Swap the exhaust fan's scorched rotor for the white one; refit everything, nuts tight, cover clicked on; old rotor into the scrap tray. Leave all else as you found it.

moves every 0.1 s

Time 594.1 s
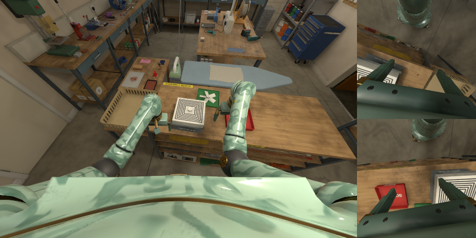C556 R568637337500600500400500501110e548599269 L475643326500600501400500501110e440604264

hold
R500503498500487500500 L494501500
R500509496500466500500 L485503502
R500513494500450500500e517508490 L473505503499500501500
R499514493500444500500e521509488 L461508505
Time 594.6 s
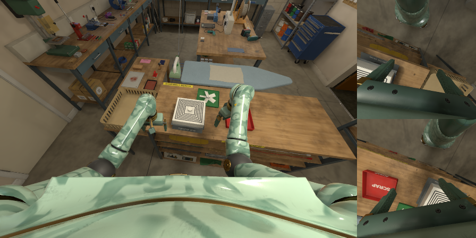C556 R568640336500600500408500461110e551601267 L469644327500600500400500501110e436604264

R500514493500443500500e522508488 L453510506
R499515493500444501500e522507489 L450511507
R499515493500444501500e522506489 L450510506
R500514493500444500500e522505490 L451510506
R500514493500444500500e522503491 L458508505
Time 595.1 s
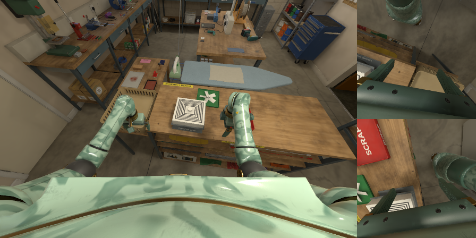C556 R567648332501600500496500400110e563604261 L441650331500600500400500501110e421601262

R500514493500445501500e522502492 L469506504
R500510495500460501500 L482504503
R501505497500481501500 L492502501
R500500500
R500499500
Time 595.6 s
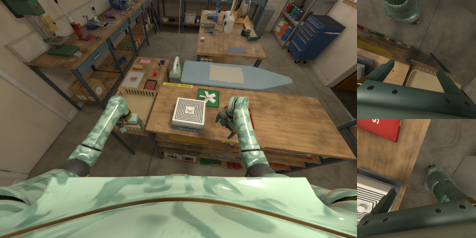C556 R567652330500600500542500409110e569605259 L435652332500600500400500501110e416600262

hold
hold
L501499500
Le485492504
Le472484508
Le468479511
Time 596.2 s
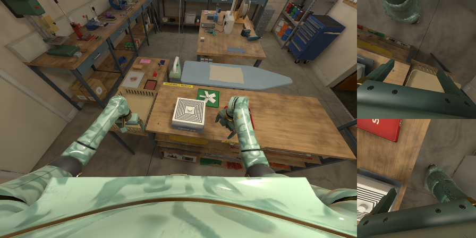C556 R567652330500600500541500409110e569605259 L435652332499600500400499501110e410597264

L499499500500500499500e471477512
Le473476513
Le476475514
Le480475515
Le483475515
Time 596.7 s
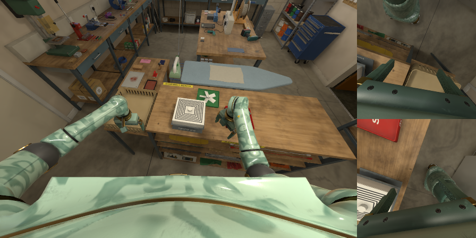C556 R567652330500600500541500409110e569605259 L435652332500600500400500501110e398585271

L499500500e486475515
Le488475515
Le491475515
L500499500e493478513
Le496487508
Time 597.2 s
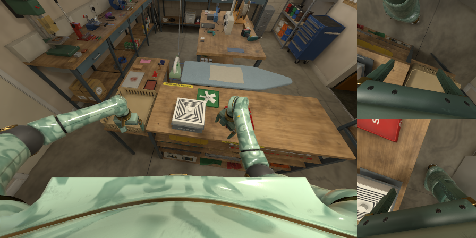C556 R567652330500600500541500409110e569605259 L435652332500600500400500501110e392572279

L500499500500500500500
hold
hold
hold
Re507498500
Re520496500
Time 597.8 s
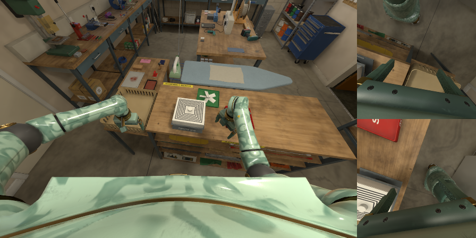C556 R567652330500600500541500409110e570605259 L435652332500600500400500501110e392571280

Re529494502
R501500499500500500500e531492503
Re530490504
Re524491504
R500500499 L500500499
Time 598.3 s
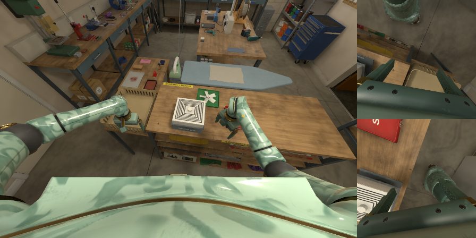C556 R567652331500600500541500409110e584601260 L435652332500600500400500501110e392571280

hold
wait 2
R500499500
L500499500
Re504504501 Le498503500
Re506507502 Le496505500
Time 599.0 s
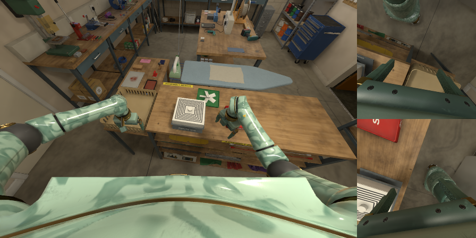C556 R567651331500600500541500409110e586600260 L435651332500600500400500501110e392571279

Re506509502 Le495507500
Re507509503 Le495506500
Re508510504 Le495507501
Re508511505 Le495509501
Re509512505 L500499500e494510501
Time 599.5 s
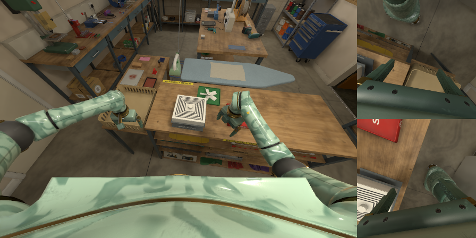C556 R567643330500600500541500409110e589597262 L435643332500600500400500501110e389567279

Re510513506 Le494510501
R500499500e511513507 Le494511501
Re511513508 Le494512501
Re511513508 Le494512502
Re511512508 L501499500e495512502
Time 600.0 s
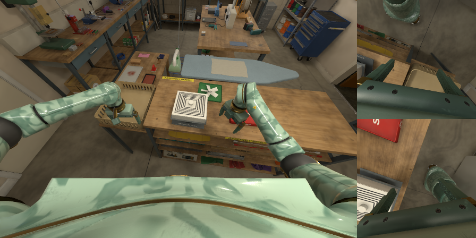C556 R567633330500600500541500409110e595594264 L435633331500600500400500501110e386563279

Re510512508 Le495511502
Re510511509 Le495511502
Re510511509 Le495511502
Re510511509 Le495511502
Re509511509 Le495511502
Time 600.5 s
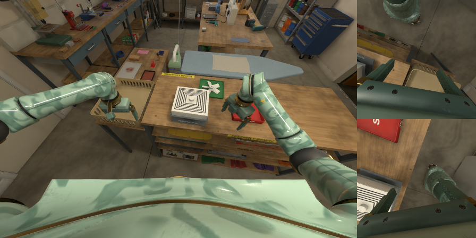C556 R567620328500600500541500409110e600588268 L435620330500600500400500502110e384556279

Re509510510 Le496512502
Re509510510 Le496512503
R501500500e508508509 Le497510502
Re506507507 L500500500e497508502
Re504505505 Le498506502
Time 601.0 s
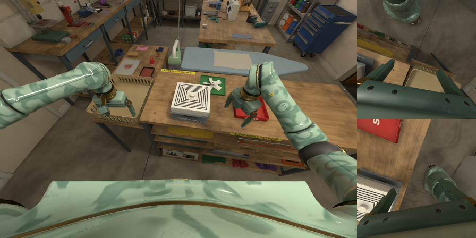C556 R567611327500600500541500409110e604583271 L435611328500600500400500502110e382552279

R500501499e503505504 L500501499e498505501
Re503503503 Le499504501
hold
hold
hold
hold
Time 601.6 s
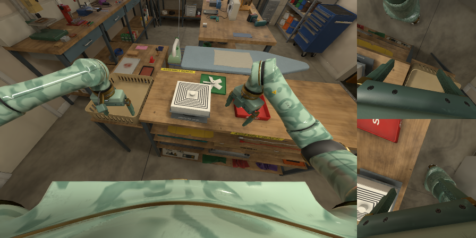C556 R567608326500600500541500409110e605582271 L435608328500600500400500502110e381551279

hold
R500501501501498499500
R501502503503494497500
R501503506505489495500
R501503510508484493500
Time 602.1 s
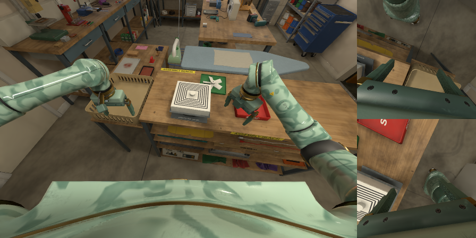C556 R568609328503600504549502413110e605582271 L435608328500600500400500502110e381551279

R500503514511479490500
R498503517512474488500
R496501521514470486500e499502501
R492497525516467484500e500501501
R488493527518464482500e499501500
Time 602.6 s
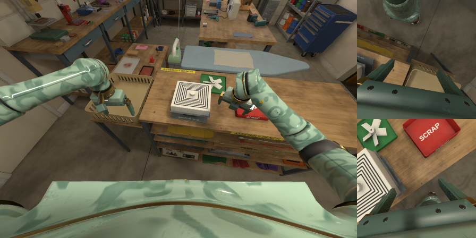C556 R566610337518593531584502446110e604582272 L435608328500600500400500502110e381551279

R482486530521463480500e499501499
R477481531523463479500e499501500
R472473532526465480500e500500501
R468465533529468481500e501498501
R466457532531471484500e502495502
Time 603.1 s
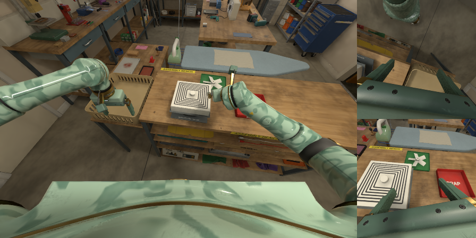C556 R554598354514563576597476502110e604582273 L435608328500600500400500502110e381551279

R464450529533474488500e504493503
R463445524534476492500e506492505
R463442519534477495500e507489506
R462442512532477498500e507487506
R462445504529475500500e508485506
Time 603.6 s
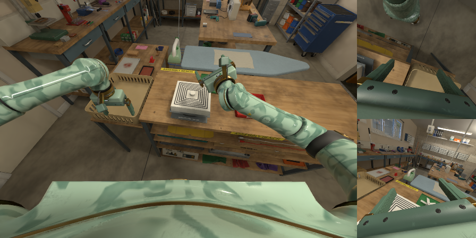C556 R535571366482510598586454521110e606577276 L435608328500600500400500502110e381551279

R463452497525474500500e509485505
R464461491521473499500e509484505
R467470486516473497500e508483505
R470480483511473496500e509484505
R476489482507474494500e508484504
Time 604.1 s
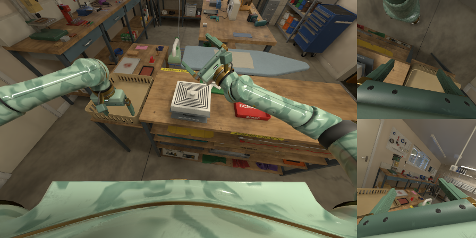C556 R515552360436481574567439543110e610568279 L435608328500600500400500502110e381551279

R481499483503475492500e508484503
R487505485499478490500
R492511486496481488500
R497514488495484488500
R502516491494488488500e505489501
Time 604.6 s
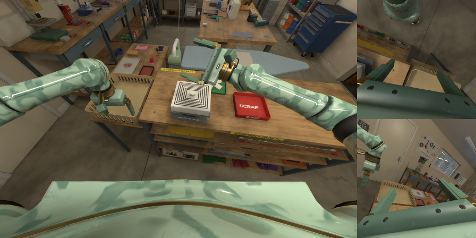C556 R510556353413496549538431562110e614561281 L435608328500600500400500502110e381551279

R504518493494490488500e504491501
R506517495494493488500e504491501
R507514496495495490500e503492501
R507511497496496491500e503493500
R505508498497497494500e501495501
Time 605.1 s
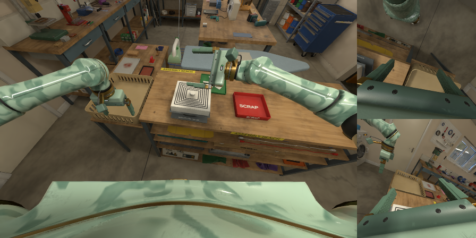C556 R513565350409519537516433572110e616557281 L435608328500600500400500502110e381551279

R503505499498499496500e501498500
Re501499500
hold
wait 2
R501501499
R501505497500498497500
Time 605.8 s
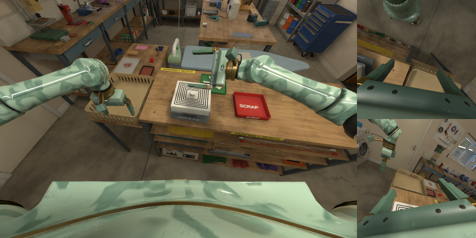C556 R514565350409522537514433573110e616556281 L435608328500600500400500502110e381551279

R502513492499495492500
R505524486499492486500
R511536481499490480500e502494500
R519546478498488474500e503494499
R530552476497487469500e503492500
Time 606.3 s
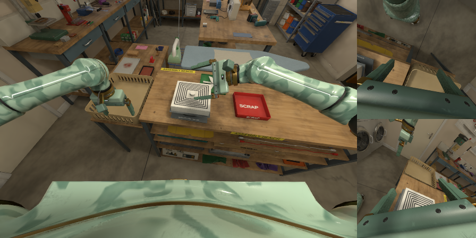C556 R518581343415547523484435575110e617553281 L435608328500600500400500502110e381551279

R542554477496486465500e504490500
R554552479496487462500e504489500
R564546482496489461500e504489499
R570537486496491461500e504489499
R570527490497492464500e503489500
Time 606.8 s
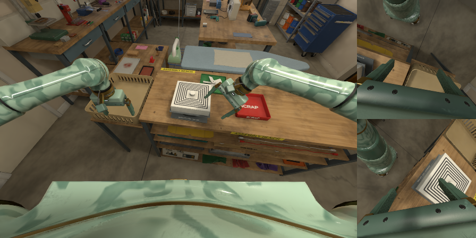C556 R546606333459591504436468570110e619548280 L435608328500600500400500502110e381551279

R564517494498494468500e502491500
R554509497499495474500e502494499
R539504498499497481500
R523501499499499488500
R509499500
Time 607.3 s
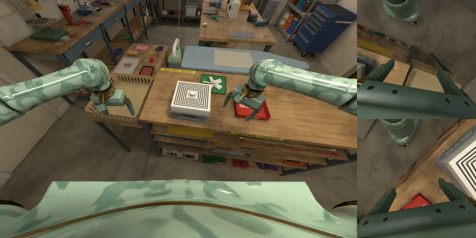C556 R571611331499600500424499565110e621545279 L435608328500600500400500502110e381551279

hold
R500500499
hold
hold
hold
hold
R499499499
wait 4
L500499500
Re501503500 Le499502501
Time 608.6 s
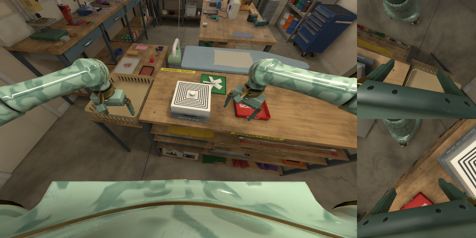C556 R571611331500600500424500565110e621545280 L435608328500600500400500502110e381551279

R500499500e502505500 Le498504501
Re502506501 Le498506501
Re502505501 L500498500e498505501
R500499499e502507501 Le498506502
Re503508501 Le498507502
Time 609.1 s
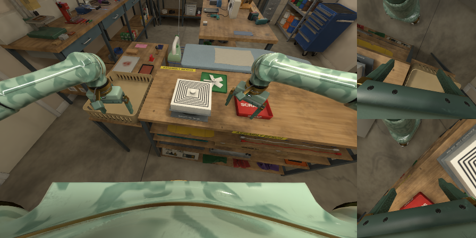C556 R571605330500600500424500565110e621542279 L435603327500600500400500502110e380548279

Re503509502 Le497509503
R500499500e503510502 Le497510503
Re503511502 L501499500e497510504
R500498500e503511502 Le498510504
Re502511503 Le498510504
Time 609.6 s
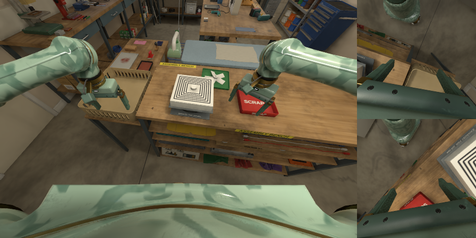C556 R571596328500600500424500565110e623539277 L435593324500600500400500502110e379544278

Re502510503 Le498510504
Re502511503 Le497510504
Re502512503 Le497510504
Re502512503 Le498510504
Re501511503 Le498509504
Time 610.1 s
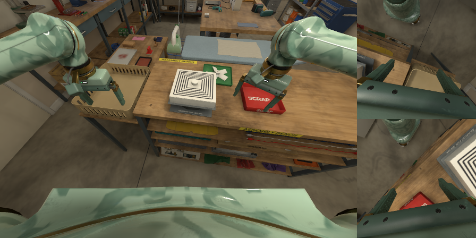C556 R571585324500600500424500565110e624533275 L435582321500600500400500502110e378538277

Re501510503 Le498509504
Re501510504 Le498509504
Re501511504 Le498509504
R500500500e501511504 Le498509504
Re501510504 Le499510504
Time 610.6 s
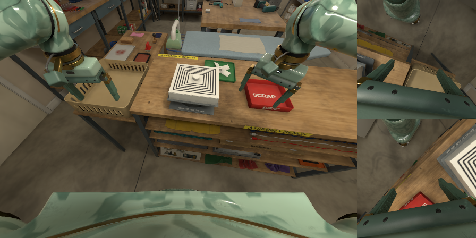C556 R571573320500600500424500565110e625527273 L435570317500600500400500502110e378531275

Re501509504 Le499509504
Re500509504 Le499508504
Re500508503 Le499506503
R500500500e500505502 L500500500e499504502
Re500503502 Le499503501
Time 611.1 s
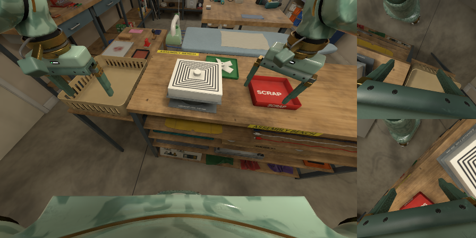C556 R571565317500600500424500565110e625523271 L435562314499600500400499502110e377526274

hold
hold
hold
hold
hold
hold
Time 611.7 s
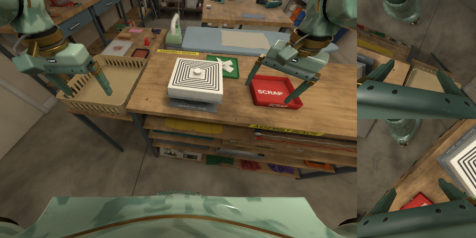C556 R571564316500600500424500565110e625523271 L435561313499600500400499502110e377526274

B501500499
B504500498
B507500497
B510500496
B513500494
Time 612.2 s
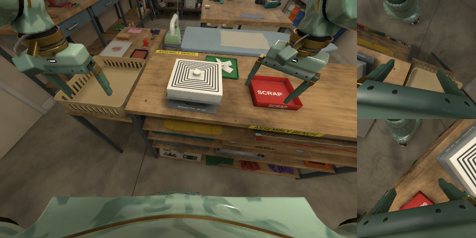C556 R571564316500600500424500565110e625523271 L435561313499600500400499502110e377526274

B516499493
B519499492
B521499491
B522500490
L500500500 B524499489
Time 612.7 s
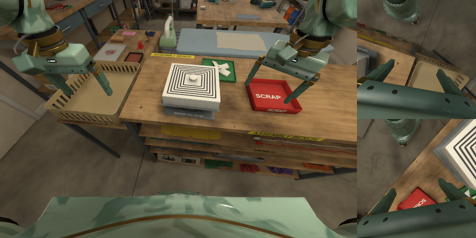C556 R571564316500600500424500565110e625523271 L435561313499600500400499502110e377526274

B526499489
B527499488
B528499488
B528499487
B528499488
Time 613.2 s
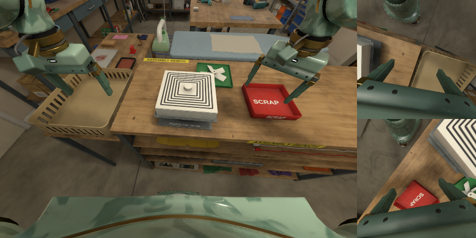C556 R571564316500600500424500565110e625523271 L435561313499600500400499502110e377526274

B528499488
B528499488
B526499488
B525499489
B523500490
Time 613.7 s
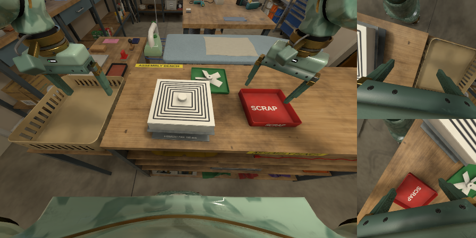C556 R571564316500600500424500565110e625523271 L435561313499600500400499502110e377526274

B521500490
B519500491
B517499492
B515499494
B512499495
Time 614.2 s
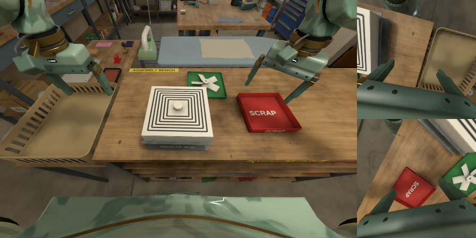C556 R571564316500600500424500565110e625523271 L435561313499600500400499502110e377526274

B508500497
B505500498
hold
hold
hold
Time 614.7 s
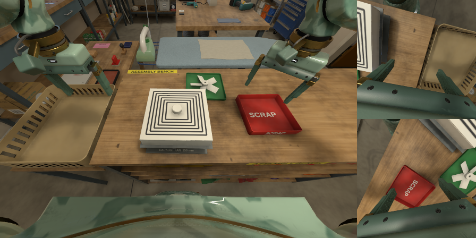C556 R571564316500600500424500565110e625523271 L435561313499600500400499502110e377526274

hold
hold
L510500499500508500460
L522500498500518499460
L537500496500530499460
L548500495500539499479
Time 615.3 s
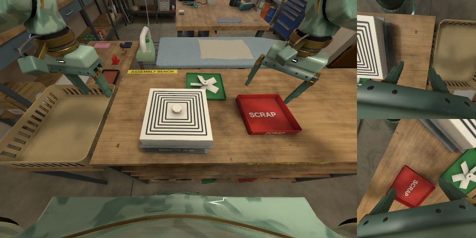C556 R571564316500600500424500565110e625523271 L443562312500600500403500525064e382526279

L553499495500544500500
L554499494500545500500
L555500494500545499500e541502531
L555500494500545499500e544500528
L554500495501545499500e547500525
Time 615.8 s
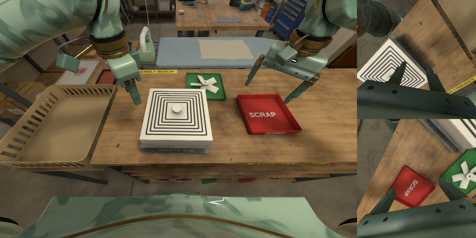C556 R571564317500600500424500565110e625523271 L468562310500600499444500583052e403527296

L554500495501545499500e549502522
L553502494500544499500e551505519
L551503495500542499500e547504514
L540506496500534499500e538509509
L526508497501525499500e526510505
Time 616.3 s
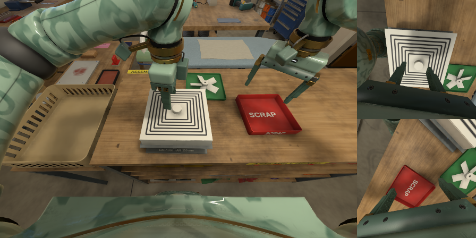C556 R571564317500600500424500565110e625523271 L497563307500600499525501597052e427529305

L512507499501513499500
hold
L500499500500500500500
L500499499
hold
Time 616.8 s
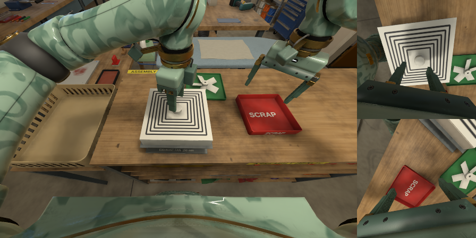C556 R571564316500600500424500565110e625523271 L500565307500600500536500593052e431530305

L500502500
L500510503
L500519505
L500523505
L500521504
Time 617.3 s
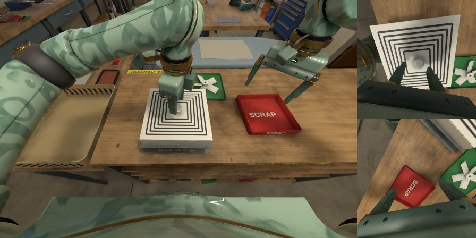C556 R571564316500600500424500565110e625523271 L500571308500600500536500593052e431536305

L500518502
L500515500
L499509499
hold
hold
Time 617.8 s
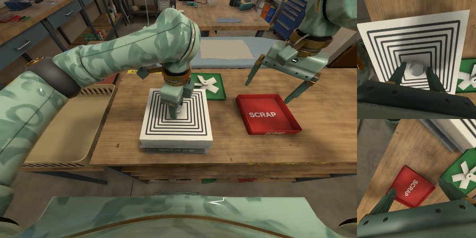C556 R571564316500600500424500565110e625523271 L500578309500600500536500593052e430542305

L500499499500500500460
L500499499500500500460
L500499500500500500460
L500499499500500500490
L500499499500500500490
L500499499500500500490
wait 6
L500499498
hold
hold
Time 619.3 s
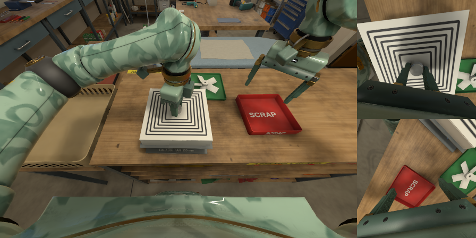C556 R571564316500600500424500565110e625523271 L500578309500600500536500593033e430541305

L500489498
L500481498e501488501
L500480498e502487501
L500491499
hold
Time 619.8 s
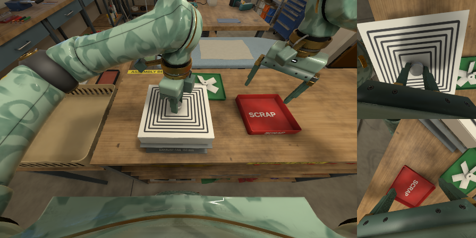C556 R571564317500600500424500565110e625523271 L500573309500600500536500593033e431538305

hold
hold
hold
L500486499
L498474502
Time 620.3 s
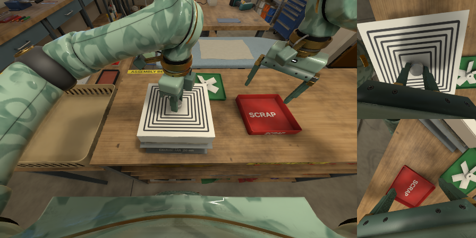C556 R571564317500600500424500565110e625523271 L500571309500600500536500593033e431536305

L490472517
L479479533e486483498
L472488544e482492497
L470495547e484499497
L470498548e488499497
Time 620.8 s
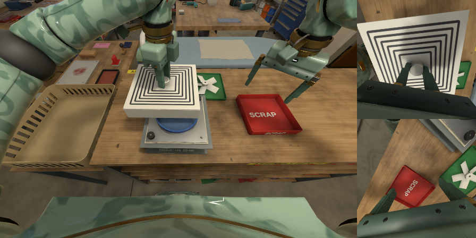C556 R571564316500600500424500565110e625523271 L489562328500600499536501593033e425529304

L470499548e492500498
L470499548
L470500548
L470499548
L471500548
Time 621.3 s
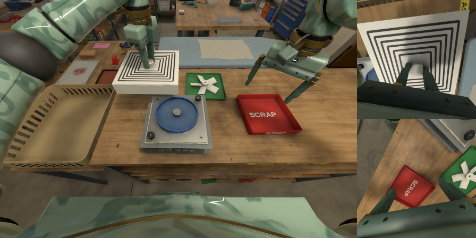C556 R571564316500600500424500565110e625523271 L474561353500600499536501593033e425530304

L471502548
L472509545
L479525532
L488541518
L495551508
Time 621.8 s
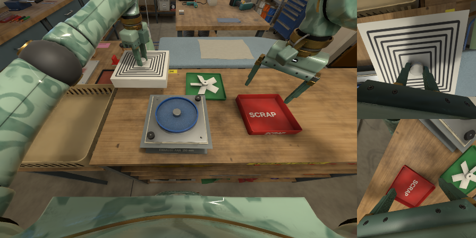C556 R571564316500600500424500565110e625523271 L463571370500600499535500593033e435534306

L499554502
L500549499e500532496
L501541499
L501529499
L501519499
